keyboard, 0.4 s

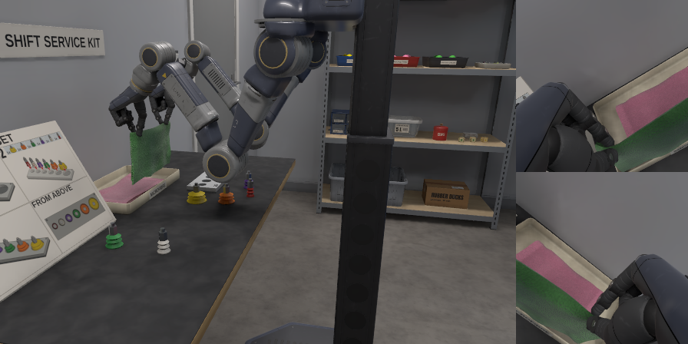R -299 221 1307, 0 100 -8, -100 1 10, 0, tips 16 35 124, 17 50 124, 7 45 63, -10 43 56, -22 42 51. L -338 220 1122, 4 98 17, 97 0 -25, 0, tips 15 -30 124, 18 -45 124, 6 -45 63, -10 -43 56, -22 -42 51. Base. Camera 448, 0 28 96, 100 -1 0

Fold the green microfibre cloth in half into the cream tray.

B 13 -32 0.2
